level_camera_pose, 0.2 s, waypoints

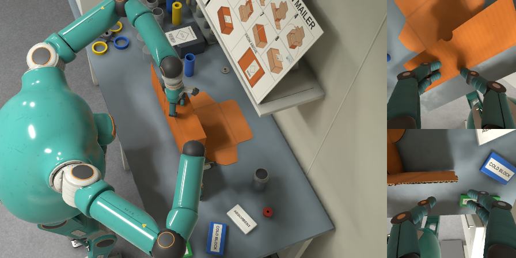R 49 1535 729, -1 100 -2, 37 -1 -93, 60, tips 0 -39 145, 12 38 147, -12 38 147. L 1 1500 1022, 9 100 1, -24 3 -97, 35, tips 0 25 144, 12 -27 146, -12 -28 146. Base. Camera 1662, 3 85 53, 100 -4 0
R512884432499600498537499407060t500500500i500500500m500500500 L500875506509600501476503403035t500500500i500500500m500500500 B500500500

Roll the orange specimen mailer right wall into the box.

R513886432i500501500m500499500 L500878506508600502476504403038t500502502m500499500
